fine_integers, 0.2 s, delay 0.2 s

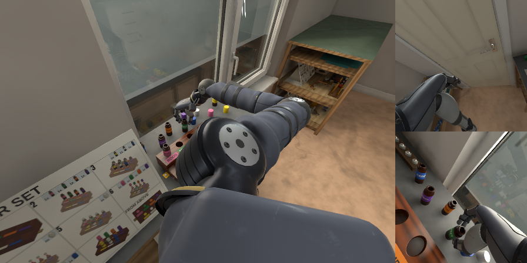R 264 -652 69, 0 0 -100, 98 -18 0, 31, tips 15 24 124, 24 70 125, 6 70 125, -10 41 65, -21 39 60. L 440 320 475, 0 0 -100, -100 0 0, 96, tips 15 12 123, 21 -106 124, 4 -106 125, -13 -107 122, -28 -104 102. Base. Head -77 46. Camera 68 -79 623, 16 -68 -72, -97 -22 0
26412,-65248,6917,-24108,-20124,61,3116,1547,2351,12406,2369,6979,12508,631,6955,12499,-969,4066,6542,-2109,3938,5969,44041,31957,47532,22210,-22209,-4,9600,1509,1202,12308,2107,-10567,12423,401,-10620,12530,-1251,-10690,12154,-2811,-10438,10221,0,0,0,-13452,8039

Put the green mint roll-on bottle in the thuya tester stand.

26399,-65216,5945,-24124,-20133,65,2244,1452,2737,12408,2369,6310,12509,646,6824,12507,-971,4070,6558,-2080,3941,5970,44039,32005,47516,22210,-22211,-4,9600,1509,1202,12308,2107,-10566,12423,401,-10620,12530,-1251,-10690,12154,-2811,-10438,10221,1,0,0,-13437,8038
